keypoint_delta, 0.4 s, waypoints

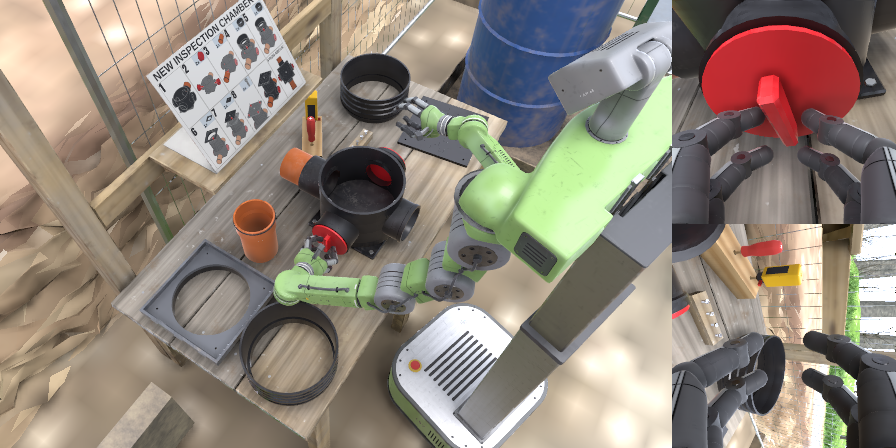R 206 1183 1189, -71 35 62, -23 -94 26, 32, tips 18 -24 147, 18 24 147, -18 24 147, -18 -23 146. L -34 1394 834, 35 52 78, 80 28 -54, 29, tips 18 21 145, 18 -24 146, -18 -17 144, -18 20 145. Base. Camera 1474, 0 83 55, 100 0 0

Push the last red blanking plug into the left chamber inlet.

R500500500499496501501504499i500500500m500500500r500500500 L496494490503501497496498502t500502501i500499501m500493502r500503501 B500500500
